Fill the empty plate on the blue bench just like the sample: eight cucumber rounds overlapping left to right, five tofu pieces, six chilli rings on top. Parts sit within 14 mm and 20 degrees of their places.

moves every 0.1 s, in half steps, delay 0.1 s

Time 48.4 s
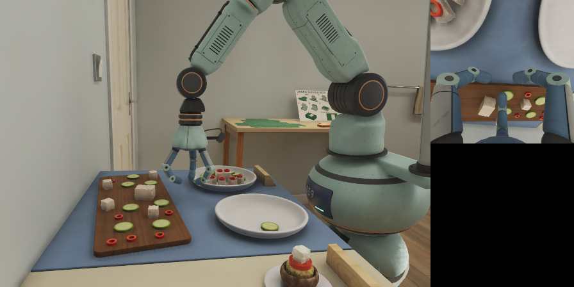C511 R479562436501600495489495401040t500471632i524514632m476514632e535435451

R421500563502516502500
R419500563504516499500
R419500563504518499500
R417500564502518502500
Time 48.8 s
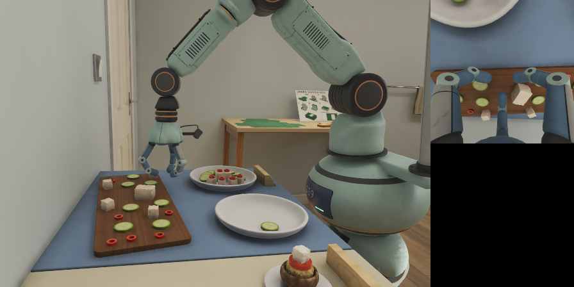C511 R462562450501600496476497403040t500471632i524514632m476514632e526443457

R419500563502516502500
R424502560504516501500
R430504557504516501500
R442506544502516502500
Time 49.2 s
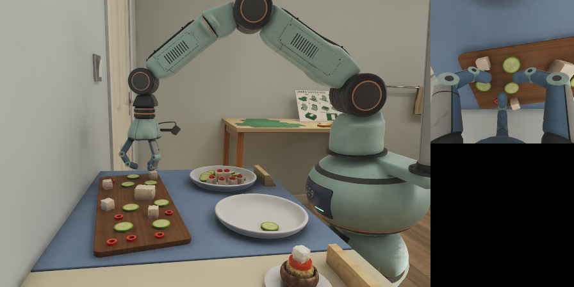C511 R447562462501600498466498406040t500471632i524514632m476514632e520452462

R461506530502514502500
R479506517502508502500
R491506506
R498504500
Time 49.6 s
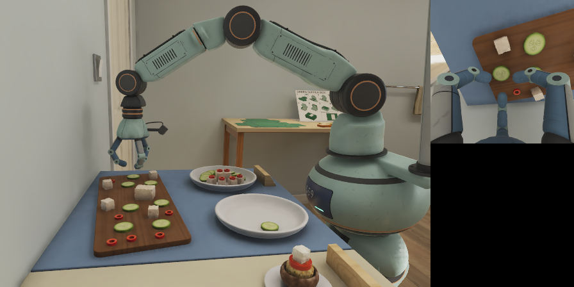C511 R438563469500600500457500410040t500472632i524514632m476514632e515460465

hold
hold
R500514500t500497500i503502500m496502500
R500526500
